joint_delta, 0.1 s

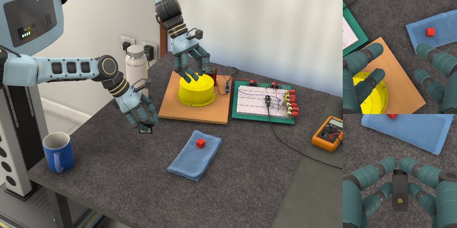R joints 97 30 -112 101 -121 49 -28, 563 -34 864, 52 25 -82, 43 -90 0, 2, tips 19 -11 129, 19 7 128, -19 16 131, -19 -16 131. L joints 99 46 -103 97 -109 55 -46, 620 165 942, 56 -15 -81, -26 -96 0, 38, tips 19 27 131, 19 -27 131, -19 -28 131, -19 27 131. Torso joints 640. Camera 1095 -855 1627, -39 70 -60, 87 49 0

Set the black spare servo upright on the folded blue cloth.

R465404521277574473415501t500501499i500499500m500490496r500510496 L500500500500501500499499t500500500i500500500m500500500r500499500
